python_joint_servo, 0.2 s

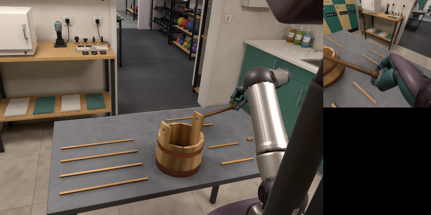R joints 15 55 -47 60 -97 -95 115, 607 -207 195, -16 50 -85, 95 30 0, 11, tips 16 28 124, 15 63 125, 7 45 63, -10 43 56, -22 41 51. Torso joints 670. Base. Camera -292 481 729, 83 -30 -47, -31 -95 7
arm.servo_j([0.266, 0.967, -0.816, 1.045, -1.701, -1.655, 2.007])
arm.gripper.move(0.011)
arm.move_thumb(0.016, 0.028, 0.124)
arm.move_index(0.015, 0.063, 0.125)
arm.move_middle(0.007, 0.045, 0.063)
arm.move_ring(-0.010, 0.043, 0.056)
arm.move_little(-0.022, 0.041, 0.051)
torso.move(0.670)
base.move(0.000, 0.000, 0.000)

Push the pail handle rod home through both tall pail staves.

arm.servo_j([0.258, 0.966, -0.818, 1.048, -1.705, -1.654, 1.996])
arm.gripper.move(0.000)
arm.move_thumb(0.020, 0.066, 0.106)
arm.move_index(0.022, 0.027, 0.107)
arm.move_ring(-0.010, 0.043, 0.055)
arm.move_little(-0.021, 0.041, 0.051)
